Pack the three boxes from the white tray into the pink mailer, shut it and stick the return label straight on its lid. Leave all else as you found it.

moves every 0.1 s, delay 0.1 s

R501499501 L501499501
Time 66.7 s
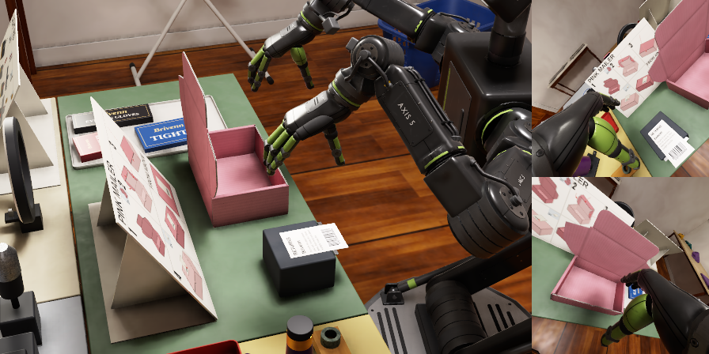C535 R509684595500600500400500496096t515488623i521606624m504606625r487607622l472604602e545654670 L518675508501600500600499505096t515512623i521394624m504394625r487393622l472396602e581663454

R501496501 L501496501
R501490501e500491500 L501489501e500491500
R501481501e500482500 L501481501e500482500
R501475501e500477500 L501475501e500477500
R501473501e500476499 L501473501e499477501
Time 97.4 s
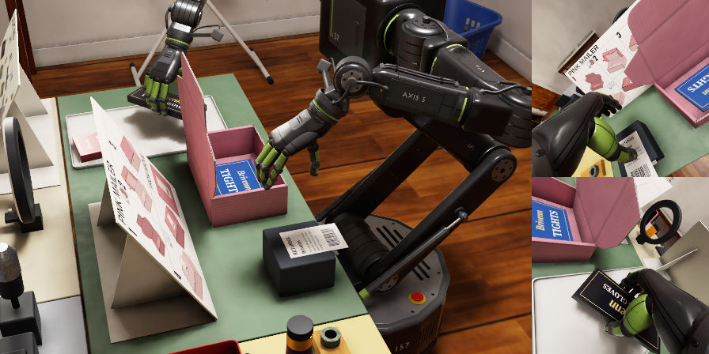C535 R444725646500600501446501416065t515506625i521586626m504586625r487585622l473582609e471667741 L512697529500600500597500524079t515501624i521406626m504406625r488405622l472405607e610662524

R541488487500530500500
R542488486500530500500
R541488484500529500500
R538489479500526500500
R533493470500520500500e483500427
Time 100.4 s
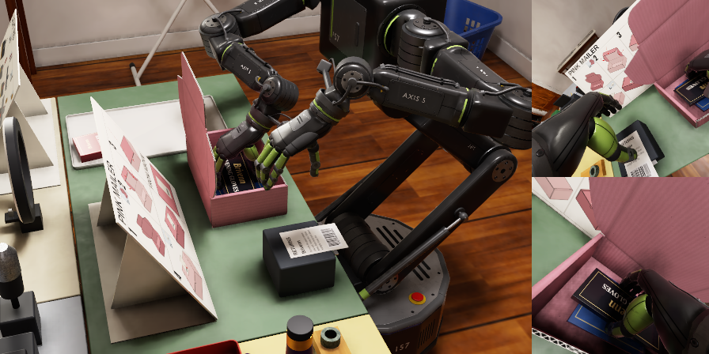C535 R483738583500600500404500471068t515504625i521587626m504586625r487585622l473583609e473685659 L512697529500600500597500524079t515501624i521406626m504406625r488405622l472405607e610662524

Rt500492500i500509500m500512500r500511500l500510498
Rt500495500m500512500
Rm500510500
Rm500506500l500503499
Rm500500501l500503499
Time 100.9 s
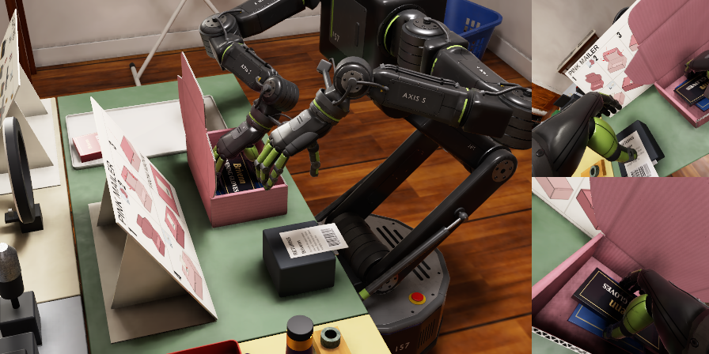C535 R483739583500600500404500471087t515497625i521596626m504601625r487597622l472596607e473685659 L512697529500600500597500524079t515501624i521406626m504406625r488405622l472405607e610662524

Rt500503500i500499500m500498500
Rt500508501i500496501m500496500
Rt500513501i500493501m500495500
R500498501
R500491501t500505500i500497500r500495500l500496502
R500482502t500500499m500497500r500493500l500495502
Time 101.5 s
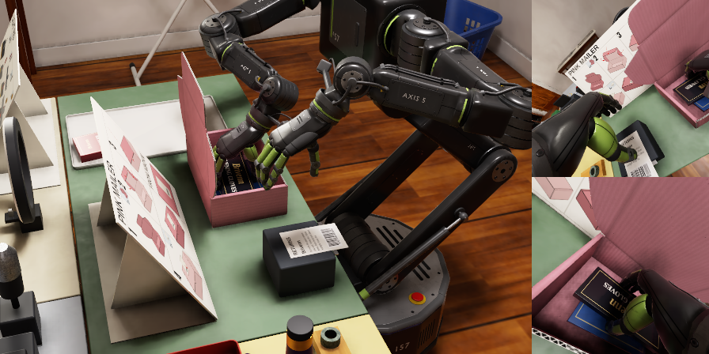C535 R483738583500600500404500471071t515507626i521591626m504596625r487597622l473597606e473685659 L512697529500600500597500524079t515501624i521406626m504406625r488405622l472405607e610662524

R501469504t500492499i500502499m500500499r500494500l500495502
R501459510m500501500e493477502
R500460526t500492499i500505499m500502500r500506500l500505498e485467515
R496468543t500493500i500507500m500504500r500510500l500508496e479459530
R490481555t500487498i500511499m500511499r500513499l500509496e479472543
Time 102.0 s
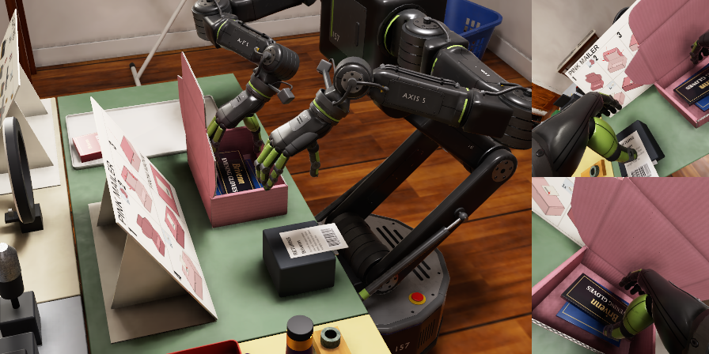C535 R483721590500600499404499471082t515499624i521595625m504596625r487594622l472595607e469675662 L512697529500600500597500524079t515501624i521406626m504406625r488405622l472405607e610662524

R485491560r500509499l500506497e482487552
R483497562i500506499m500507500r500508499l500505497e485495560
R482498562l499505497e490498565
R482497562e496497568
R481498559e503497568
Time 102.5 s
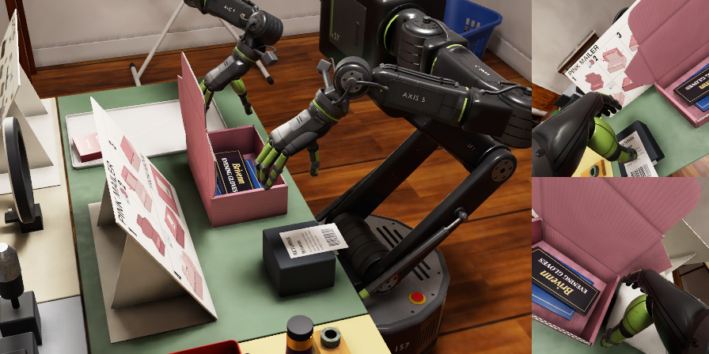C535 R473716626500600499404500471096t515487623i521605624m504608625r487608621l473602604e459667700 L512697529500600500597500524079t515501624i521406626m504406625r488405622l472405607e610662524

R477500550e508497564
R470501538e512498554
R460504520501498500500e511499536
R451507503500497500500e506501519 Le500501500
R445510491500497500500e501502502
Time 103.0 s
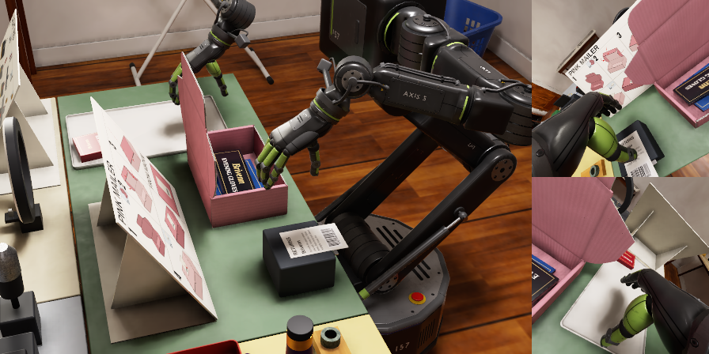C535 R457717642500600500405500469096t515487622i521605624m504608625r487608621l472603603e463666723 L512696529500600500597500524079t515501624i521406626m504406625r488405622l472405607e610661524

R442511485500497500500
R441509482500496500500
R441511482499496500500
R441511482499497501500e493504474
R441510481499497501500e493504469
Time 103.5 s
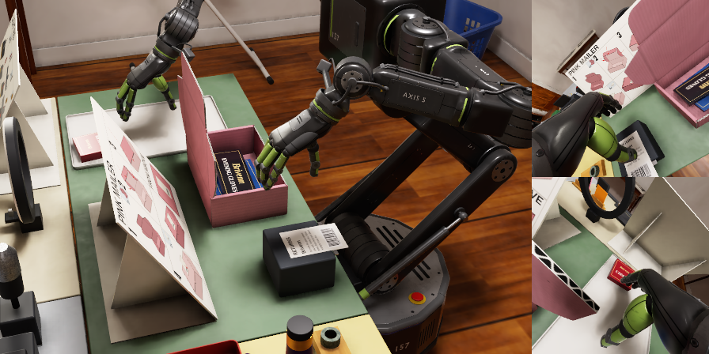C535 R422725633501600500407501462096t515487622i521605624m504608625r487608621l472603603e461669716 L512697529500600500597500524079t515501624i521406626m504406625r488405622l472405607e610662524

R441510481499497501500e494505465
R444509482499497501500
R457508487500497501500
R472505491
R487502495
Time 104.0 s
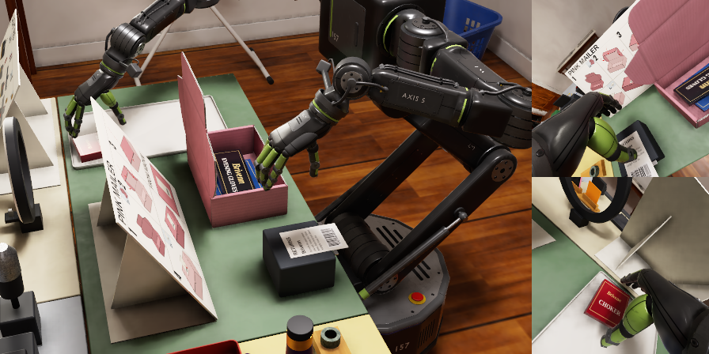C535 R398729625501600501409501458096t515487622i521605624m504608625r487608621l472603603e459671701 L512697529500600500597500524079t515501624i521406626m504406625r488405622l472405607e610662524

R497500498499500501500
hold
hold
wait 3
Rl500502499
hold
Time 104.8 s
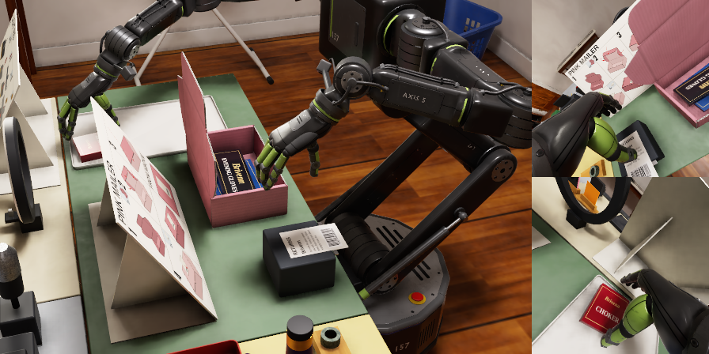C535 R396730624500600500410500457096t515487622i521605624m504608625r487608621l472604602e459672698 L512697529500600500597500524079t515501624i521406626m504406625r488405622l472405607e610662524

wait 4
R500500501
R500502502
R500505503
R500508504
R500514503
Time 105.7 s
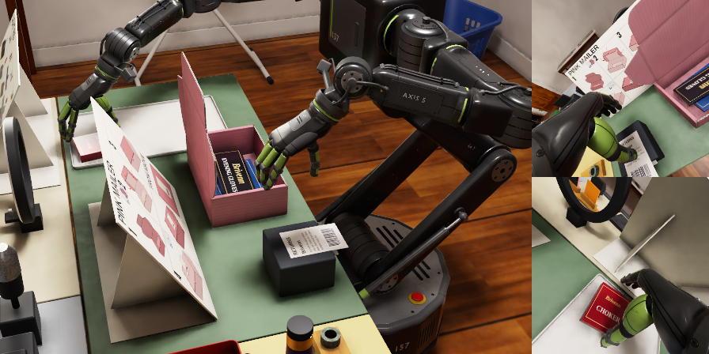C535 R395732624500600500410500457096t515487622i521605624m504608625r487608621l472605602e459673698 L512697529500600500597500524079t515501624i521406626m504406625r488405622l472405607e610662524

R500518502
R503517502
R505513503
R508507505
R510503506
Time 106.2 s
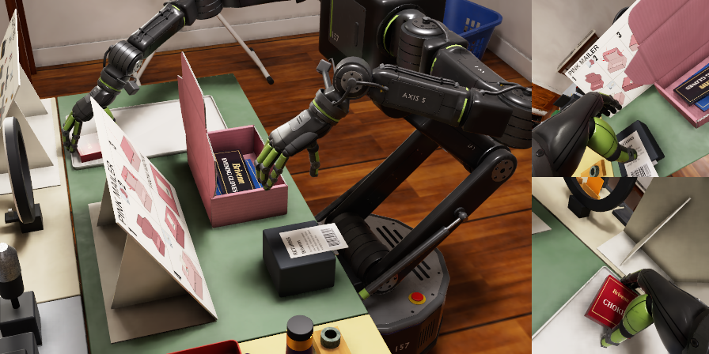C535 R396740625500600500410500457096t515487622i521605624m504608625r487608621l472605602e460677698 L512697529500600500597500524079t515501624i521406626m504406625r488405622l472405607e610662524

R508504505m500498500
R505507503e501500503
Rm500495501
Rm500494502
Rt500511502i500488501m500497501r500489501l500491505
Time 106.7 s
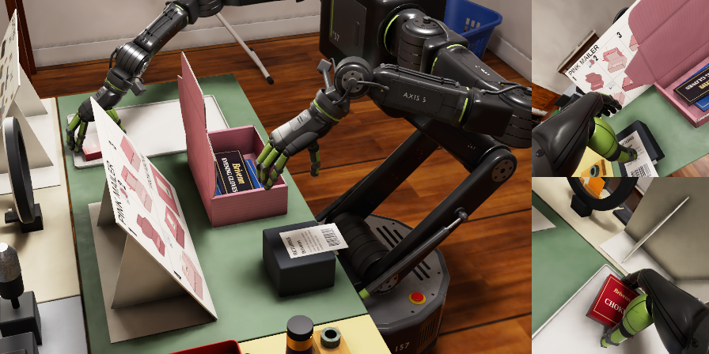C535 R399741627498600499410498457096t515487622i521605624m504612623r487608621l472605602e460677702 L512697529500600500597500524079t515501624i521406626m504406625r488405622l472405607e610662524

Rm500498500
Rt500509501i500488500r500487500l500491504
Rt500504501i500502500m500497501r501500500l500501500
Rt500509502i500500501m500494502r500503500
Rt500515502i500497501m500493502
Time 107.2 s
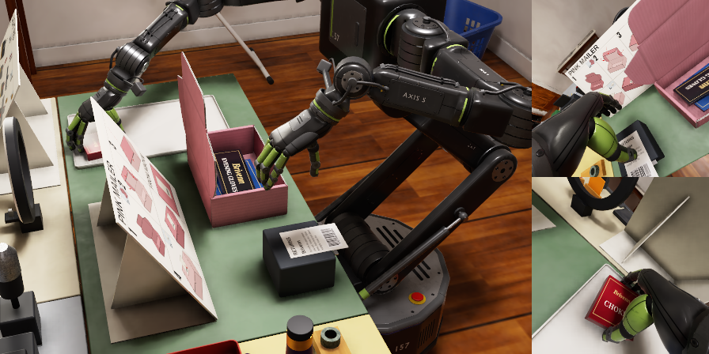C535 R399741627498600499410498457095t515494624i521597625m504612622r488598621l472597606e460677702 L512697529500600500597500524079t515501624i521406626m504406625r488405622l472405607e610662524

Ri500492502m500492502r500499500
Rr500497501
Ri499490501
Ri499490501
Rr500498500
R503499502
R503490503
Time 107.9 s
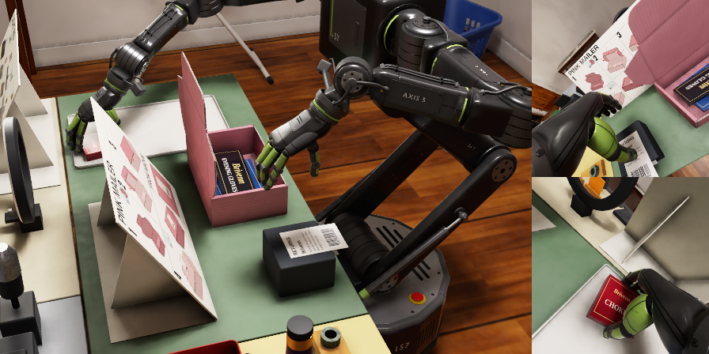C535 R399741627499600499410498457091t515498625i521598625m504611622r487599622l472599605e460677702 L512697529500600500597500524079t515501624i521406626m504406625r488405622l472405607e610662524

R510480507
R521473513500502499500m500498501r500497500
R533472522500504499500
R543474528500504499500e506485540
R548476531500504499500e509486541
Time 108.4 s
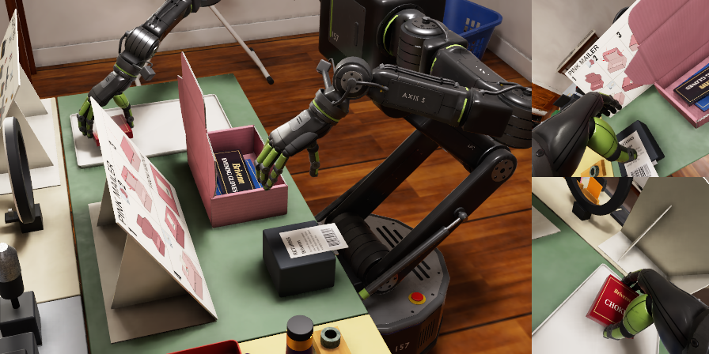C535 R407732632500600500408500460089t515498624i521598625m504605624r487598621l472599605e460672712 L512697529500600500597500524079t515501624i521406626m504406625r488405622l472405607e610662524

R549478531501505499500r501499500e511487539
R548478531501505499500e512489534
R549479531501505499500e513490531
R542481526500504499500e512490525
R530486519500503499500e509493517
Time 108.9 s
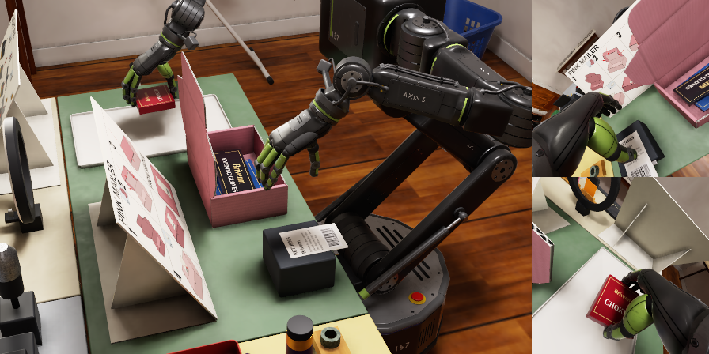C535 R436719650500600500405500469089t515498624i521597625m504605625r488599621l472599605e468665735 L512697529500600500597500524079t515501624i521406626m504406625r488405622l472405607e610662524

R517491512
R508497505
R502499501
R500499500501500499500
hold
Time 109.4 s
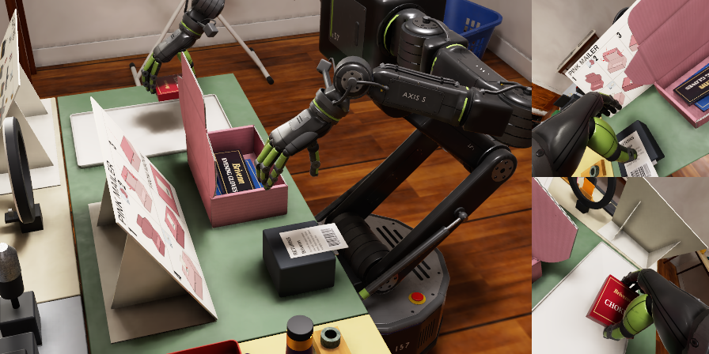C535 R442716654501600500404501471089t515498624i521597625m504605625r488599621l472599605e469664738 L512697529500600500597500524079t515501624i521406626m504406625r488405622l472405607e610662524

hold
R500499501 B498502500
B491510500
B481520499
B472530498
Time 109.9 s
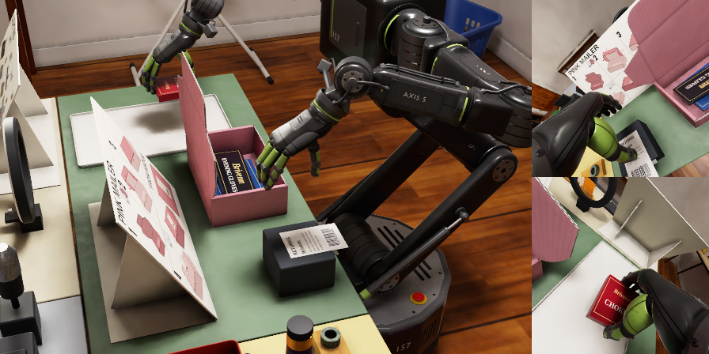C535 R443716653502600501404502471089t515498624i521597625m504605625r488599621l472599605e471664736 L513697529500600500597500524079t515501624i521406626m504406625r488405622l472405607e612662523

R506496498500500501500 B466538498
B461543498
R500499499 B459545498
B460544498
B463541498
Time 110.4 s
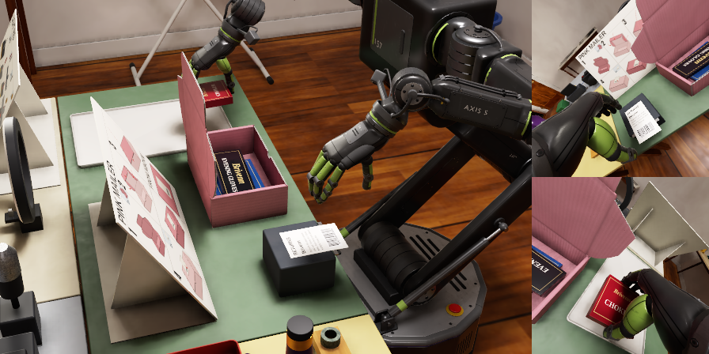C535 R472716641501600501404502472089t515498624i521597625m504605625r488599621l472599605e503664723 L541697516500600500597500523079t515501624i521406626m504406625r488405622l472405607e642662508

B469534498
B476526499
B485516499
hold
hold
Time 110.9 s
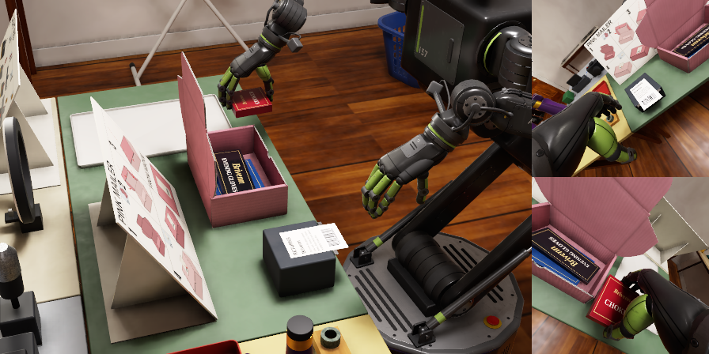C535 R491715633501600501404501472089t515498624i521597625m504605625r488599621l472599605e518664717 L559697508499600500597501522079t515501624i521406626m504406625r488405622l472405607e656662501

hold
hold
hold
hold
hold
